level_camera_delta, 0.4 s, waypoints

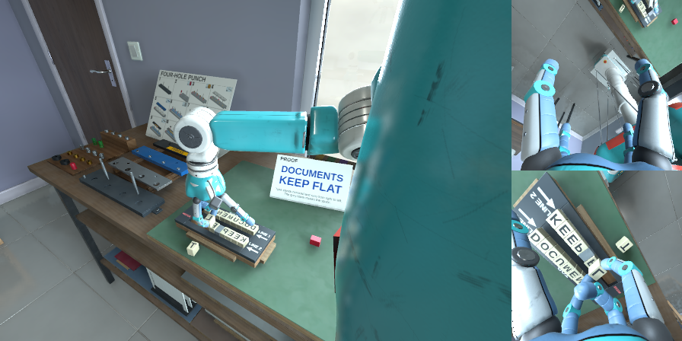R -106 378 402, 0 100 0, -93 0 36, 73, tips 0 -104 101, 17 0 125, 0 -17 79, -15 0 124. L -202 -12 104, 0 100 0, 50 0 87, 126, tips 0 73 123, 73 0 123, 0 -73 123, -73 0 123. Base. Head -60 32. Camera 466, 0 53 85, 100 0 0

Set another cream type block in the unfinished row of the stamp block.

R488503507500519501499t500499500i494500498m500500500r505500498 L500500500 B500500500
